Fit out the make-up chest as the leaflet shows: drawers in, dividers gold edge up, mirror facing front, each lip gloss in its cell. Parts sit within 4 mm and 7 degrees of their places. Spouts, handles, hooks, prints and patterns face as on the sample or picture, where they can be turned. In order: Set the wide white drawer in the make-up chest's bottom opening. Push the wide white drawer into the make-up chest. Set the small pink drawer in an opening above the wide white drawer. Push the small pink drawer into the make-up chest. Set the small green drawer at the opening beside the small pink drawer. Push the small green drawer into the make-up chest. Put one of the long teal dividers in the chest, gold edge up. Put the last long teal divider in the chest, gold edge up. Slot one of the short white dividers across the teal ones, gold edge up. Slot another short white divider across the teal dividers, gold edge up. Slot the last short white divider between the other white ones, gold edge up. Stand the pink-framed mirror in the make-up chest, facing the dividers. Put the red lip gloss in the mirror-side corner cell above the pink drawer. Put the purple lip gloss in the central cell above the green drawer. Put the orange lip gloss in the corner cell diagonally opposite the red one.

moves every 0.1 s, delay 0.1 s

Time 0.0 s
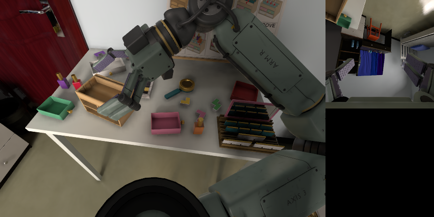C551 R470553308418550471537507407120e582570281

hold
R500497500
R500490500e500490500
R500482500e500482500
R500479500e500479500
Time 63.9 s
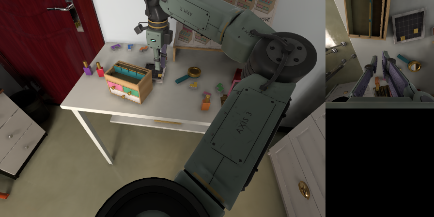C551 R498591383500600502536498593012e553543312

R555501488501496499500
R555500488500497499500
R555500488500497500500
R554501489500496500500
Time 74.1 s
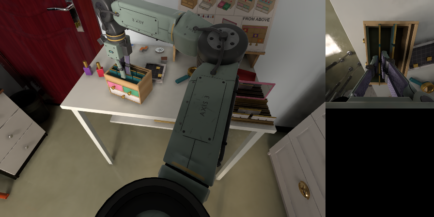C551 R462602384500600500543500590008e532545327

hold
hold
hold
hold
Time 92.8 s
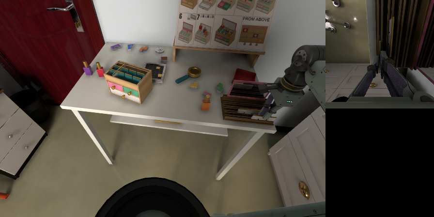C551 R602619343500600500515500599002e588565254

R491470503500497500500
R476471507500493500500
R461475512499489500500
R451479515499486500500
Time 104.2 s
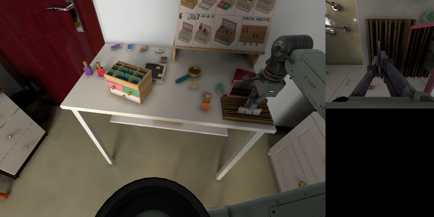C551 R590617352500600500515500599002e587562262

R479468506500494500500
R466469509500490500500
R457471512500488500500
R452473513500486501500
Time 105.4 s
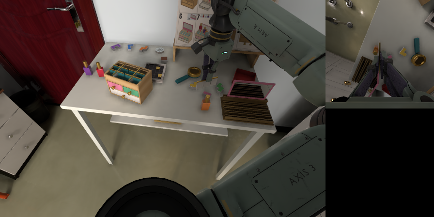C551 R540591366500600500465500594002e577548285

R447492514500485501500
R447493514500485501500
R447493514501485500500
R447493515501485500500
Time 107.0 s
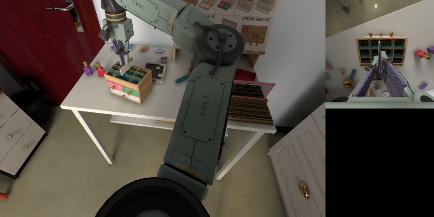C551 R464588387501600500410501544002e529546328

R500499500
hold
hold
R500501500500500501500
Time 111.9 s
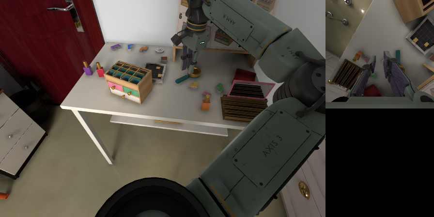C551 R527591379498600501452498588020e568548299

R555501493500515500500
R553501494500515499500
R554500494499515499500
R552500494499515499500
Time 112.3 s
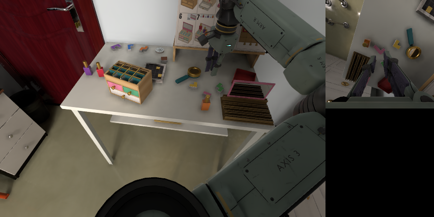C551 R551591376498600501474499597020e574549291

R554501493500515499500
R552501493500514499500
R551501494499514499500
R550502495499514499500
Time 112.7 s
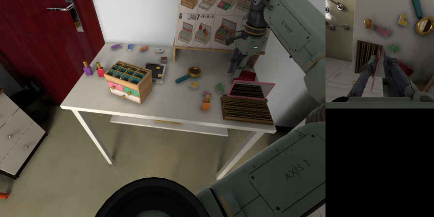C551 R571592374498600501492499600020e577549285

R542503495500512499500
R533504496500510499500
R524503497500507499500
R516503498500504499500
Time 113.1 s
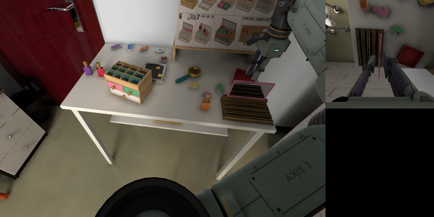C551 R590593371499600500512500599020e578550284

R509502499500502499500
hold
hold
hold
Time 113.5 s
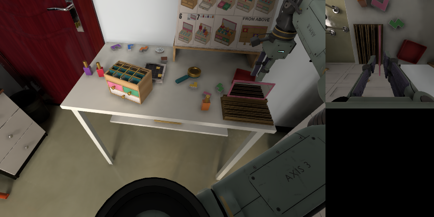C551 R593594371500600500515500599020e578551284

hold
R499508500
R499516500
R499522500
R500520500
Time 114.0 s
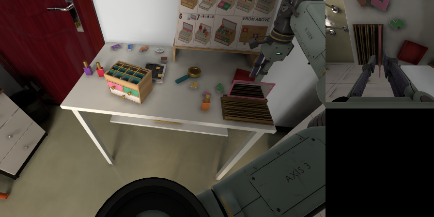C551 R593595371500600500514500599020e579552283

R499517500
R500513500
R500507501
hold
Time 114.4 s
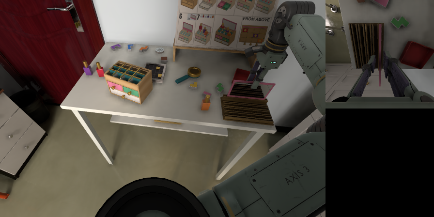C551 R593604371500600500514500599020e580555283

hold
R500500500500500500480
hold
hold
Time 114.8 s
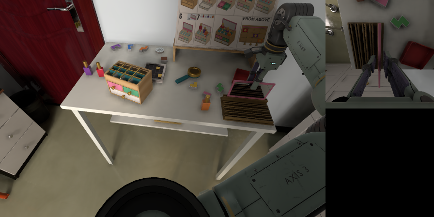C551 R593604371500600500514500599019e580556283

hold
hold
hold
hold
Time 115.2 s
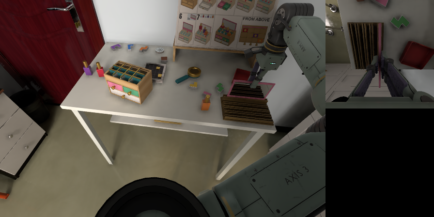C551 R593604371500600500514500599005e580556283

hold
R499491500
R499481500
R495471501
R488468502500501500500
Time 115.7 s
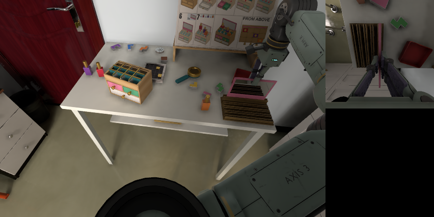C551 R593600371500600500514500599005e579554283

R472471506500502500500
R457477509500503500500
R447481512500504500500
R447484512500504500500
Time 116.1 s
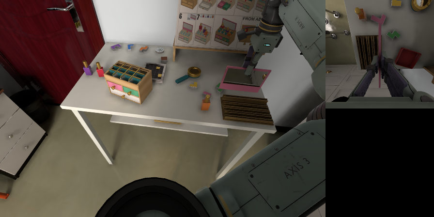C551 R579589374500600500518500598005e576548285

R446484512500504500500
R445484512500503501500
R446485512500503501500
R446485512500504500500
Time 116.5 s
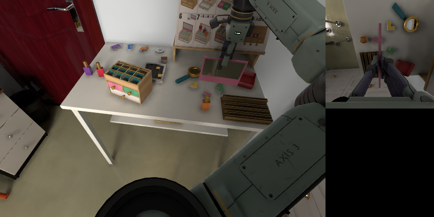C551 R560583378500600500522500597005e571543291

R445485512500504500500
R444484512500504500500
R446484512500504501500
R446485512500504501500
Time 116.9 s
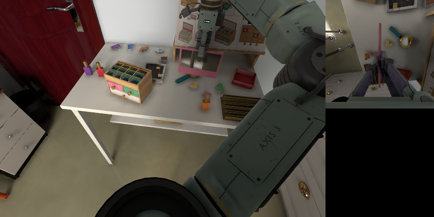C551 R537577383501600500528500596005e563539300

R447486512501504500500
R445487512501504500500
R445490512500503500500
R444492513500503500500
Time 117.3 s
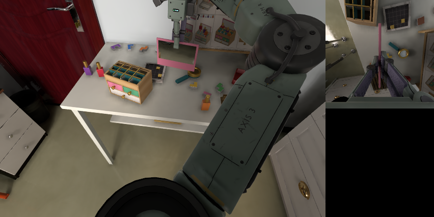C551 R512571389500600500534500594005e551535310

R444495513500504500500
R445496512501504500500
R445499512501504500500
R447502512501504500500
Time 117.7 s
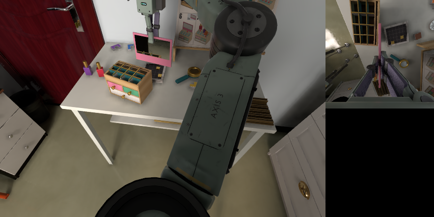C551 R492569394500600499538500592005e536534320

R455509510500503501500
R465513508500502501500
R478513505
R485510503501501500500
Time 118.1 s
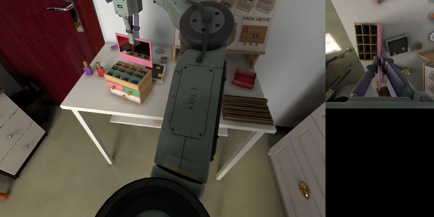C551 R471573398500600499543501590005e522536326

R493505502
hold
R500500500
hold
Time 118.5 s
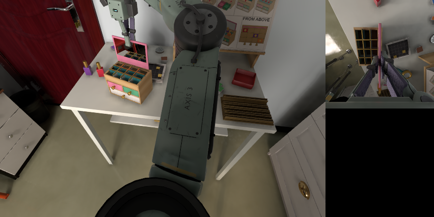C551 R469575399500600500543500590005e519537328

hold
R501502500
R501505499
R501506499
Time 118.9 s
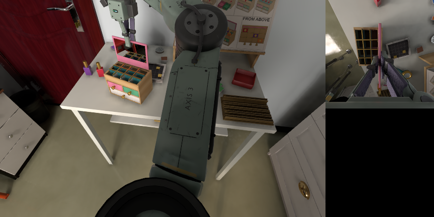C551 R469576399500600500543500590005e519537328

R500505500
R500504500
R500504500
hold
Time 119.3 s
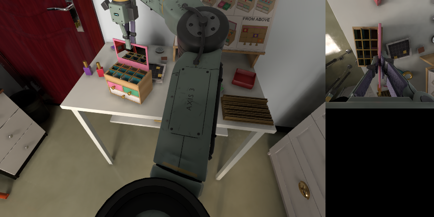C551 R469578399500600500543500590005e521538328

hold
hold
R500506499
R500513500
R500515500
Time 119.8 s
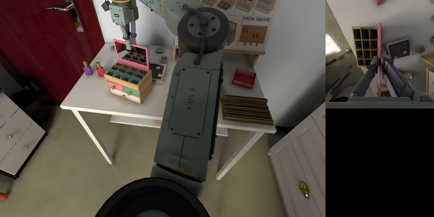C551 R469579399500600500543500590005e521539328

R500510500
R500505499
hold
hold
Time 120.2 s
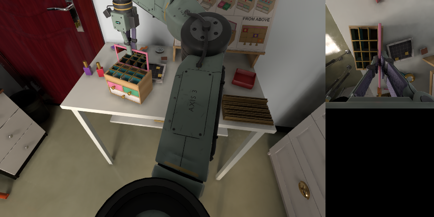C551 R469584399500600500543500590005e523541328

hold
R500501500500500500510
R500501500500500500508
hold
hold
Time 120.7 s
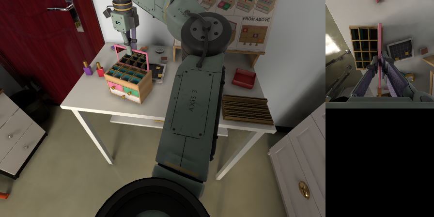C551 R469584399500600500543500590009e523541328

hold
hold
hold
hold
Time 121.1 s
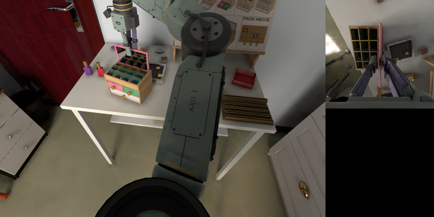C551 R469584399500600500543500590014e523541328

hold
hold
R500488501501501500500
R498477501502502500500
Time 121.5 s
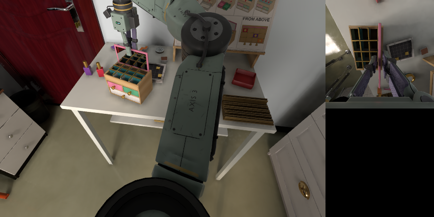C551 R469584399500600500543500590014e523541328

R490471503505506500500
R483475504509510501521
R479481506511513502500
R479488506512515502500e499497499
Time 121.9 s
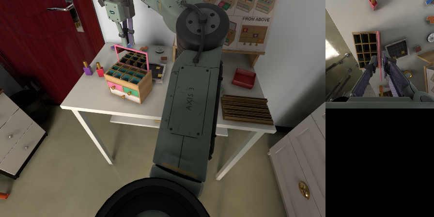C551 R465574400500600507550494586014e520536327

R479493507512515502500e499505502
R478496507513514503500e500508504
R478497507513514504500e500509504
R478498506513514505500e500509504
